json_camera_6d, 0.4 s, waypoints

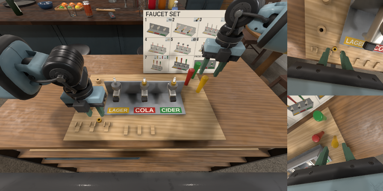R 264 -95 463, 0 63 78, 97 20 -16, 44. L -177 64 423, 0 63 78, 100 -1 0, 35. Base. Head 0 51. Camera 434, 0 -63 -78
{"right": {"position": [0.264, -0.095, 0.463], "rotation": [0.254, -0.752, 0.608, 0.967, 0.199, -0.158], "gripper": 0.044}, "left": {"position": [-0.177, 0.064, 0.423], "rotation": [-0.007, -0.778, 0.628, 1.000, -0.007, 0.001], "gripper": 0.035}, "base": [0.000, 0.000, 0.000], "head": [-0.001, 0.891]}

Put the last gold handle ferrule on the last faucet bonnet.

{"right": {"position": [0.264, -0.095, 0.463], "rotation": [0.254, -0.752, 0.608, 0.967, 0.199, -0.158], "gripper": 0.044}, "left": {"position": [-0.176, 0.089, 0.453], "rotation": [0.002, -0.779, 0.628, 1.000, 0.000, -0.002], "gripper": 0.035}, "base": [0.000, 0.000, 0.000], "head": [-0.001, 0.891]}
